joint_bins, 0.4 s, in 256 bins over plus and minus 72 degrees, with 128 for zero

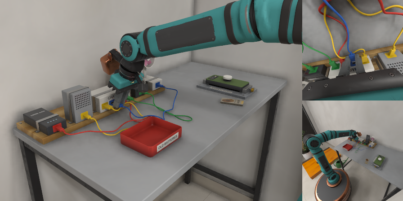R joints 10 -3 110 1 49 -3, 692 -110 52, 40 -5 -91, 13 99 0, 16. Camera 131 576 431, 49 -78 -39, -85 -53 0

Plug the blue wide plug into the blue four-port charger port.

128 129 126 128 128 128 0
